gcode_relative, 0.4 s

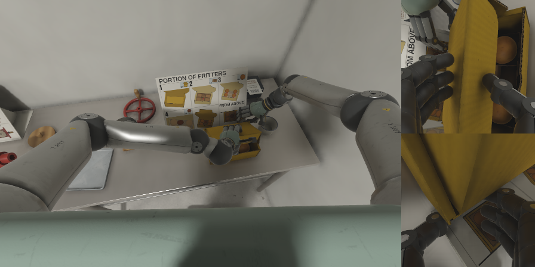R 630 -226 880, 4 56 -83, 5 83 56, 29, tips 0 -24 145, 23 23 146, 0 23 146, -23 23 146. L 476 -156 976, 60 -40 -70, -79 -14 -60, 33, tips 0 26 144, 23 -25 146, 0 -25 146, -23 -25 146. Base. Camera 123 -3 1615, 51 -1 -86, -2 -100 0

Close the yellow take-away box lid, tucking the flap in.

T1 M100 (index) 0.0 1.0 0.1
T2 G91 G1 X-2.1 Y-0.5 Z-2.6 A0.1 B-1.3 C-0.1 S32.1
T2 M100 (thumb) 0.0 2.0 0.2
T2 M100 (ring) 0.0 -1.3 0.2
